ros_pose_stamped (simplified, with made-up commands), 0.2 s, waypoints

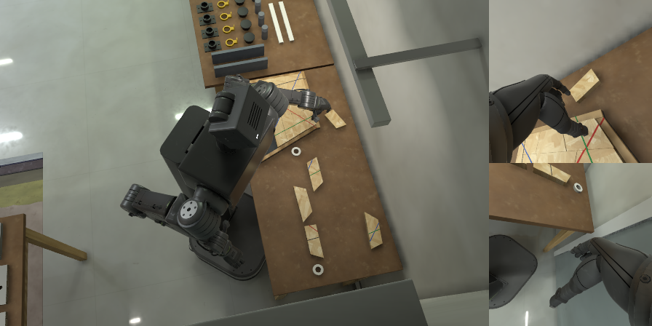R 128 -197 92, -32 0 -95, 95 0 -32, 81, tips 13 -10 103, 18 89 104, 3 90 105, -11 90 102, -24 88 86. L 178 523 82, -2 -4 -100, -52 -85 4, 45, tips 13 0 104, 13 -79 105, 5 -37 62, -8 -34 55, -18 -33 50. Base. Camera 336 -374 1645, -20 32 -93, 87 48 -3
right_pose: {position: {x: 0.1281, y: -0.1971, z: 0.0925}, orientation: {x: -0.698, y: -0.697, z: 0.115, w: 0.115}}
right_gripper: {position: 0.0806}
right_thumb: {thumb_x: 0.0126, thumb_y: -0.0104, thumb_z: 0.1033}
right_index: {index_x: 0.0177, index_y: 0.0890, index_z: 0.1043}
right_middle: {middle_x: 0.0033, middle_y: 0.0897, middle_z: 0.1053}
right_ring: {ring_x: -0.0105, ring_y: 0.0900, ring_z: 0.1022}
right_little: {little_x: -0.0237, little_y: 0.0879, little_z: 0.0857}
left_pose: {position: {x: 0.1784, y: 0.5225, z: 0.0817}, orientation: {x: 0.962, y: -0.273, z: -0.006, w: 0.020}}
left_gripper: {position: 0.0451}
left_thumb: {thumb_x: 0.0127, thumb_y: 0.0000, thumb_z: 0.1045}
left_index: {index_x: 0.0128, index_y: -0.0788, index_z: 0.1051}
left_middle: {middle_x: 0.0048, middle_y: -0.0365, middle_z: 0.0623}
left_ring: {ring_x: -0.0084, ring_y: -0.0338, ring_z: 0.0555}
left_little: {little_x: -0.0181, little_y: -0.0329, little_z: 0.0500}
base: {forward: 0.0000, left: 0.0000, turn_left: 0.000}

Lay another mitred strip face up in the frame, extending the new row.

right_pose: {position: {x: 0.1289, y: -0.1961, z: 0.0925}, orientation: {x: -0.698, y: -0.697, z: 0.116, w: 0.115}}
right_index: {index_x: 0.0178, index_y: 0.0890, index_z: 0.1043}
right_middle: {middle_x: 0.0033, middle_y: 0.0896, middle_z: 0.1053}
right_ring: {ring_x: -0.0106, ring_y: 0.0899, ring_z: 0.1022}
left_pose: {position: {x: 0.2110, y: 0.5824, z: 0.0439}, orientation: {x: 0.973, y: -0.231, z: 0.000, w: -0.002}}
left_gripper: {position: 0.0421}
left_thumb: {thumb_x: 0.0127, thumb_y: -0.0014, thumb_z: 0.1044}
left_index: {index_x: 0.0127, index_y: -0.0769, index_z: 0.1051}
left_middle: {middle_x: 0.0051, middle_y: -0.0361, middle_z: 0.0634}
left_ring: {ring_x: -0.0085, ring_y: -0.0338, ring_z: 0.0550}
left_little: {little_x: -0.0172, little_y: -0.0327, little_z: 0.0506}
base: {forward: -0.0001, left: 0.0001, turn_left: 0.000}
